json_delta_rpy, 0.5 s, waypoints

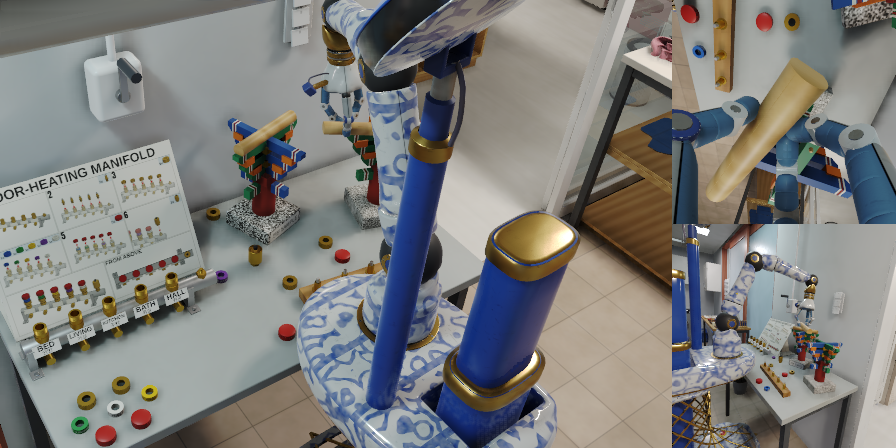R 448 -160 1057, -12 -6 -99, 88 -47 -8, 19, tips 0 -29 146, 2 9 142, -10 9 141. Base. Camera -596 801 1964, 56 -52 -64, -62 -78 9

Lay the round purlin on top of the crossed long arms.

{"arm": {"position": {"x": 32.3, "y": -103.7, "z": -31.3}, "rotation": {"roll": -0.3, "pitch": 1.0, "yaw": 10.4}, "grip": 0.03, "thumb": {"thumb_x": 0.0, "thumb_y": 18.6, "thumb_z": -7.3}, "index": {"index_x": -7.1, "index_y": -14.5, "index_z": -7.7}, "middle": {"middle_x": 6.1, "middle_y": -6.8, "middle_z": -4.6}}, "base": {"forward": 0.1, "left": 0.0, "turn_left": 0.0}}
